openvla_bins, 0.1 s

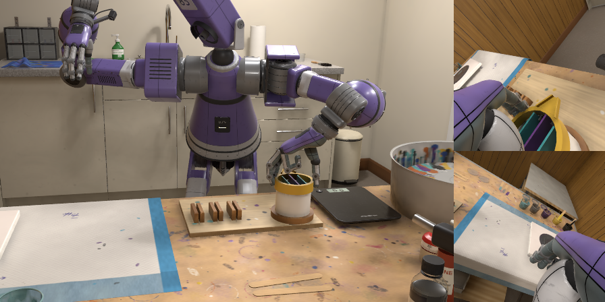R -408 -222 1381, -2 96 28, -3 28 -96, 96, tips 15 -12 123, 21 106 124, 4 106 125, -13 107 122. L 163 71 1164, -2 97 24, 98 7 -20, 85, tips 15 2 124, 24 -99 126, 6 -98 126, -11 -43 56. Base. Camera 1250, 2 -96 -28

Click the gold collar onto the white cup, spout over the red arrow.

128 128 128 128 128 128 255 128 128 128 128 128 128 128 128 128 128 128 128 128 129 128 128 128 128 188 128 128 128 128 128 128 128 128 128 128 128 128 128 128 128
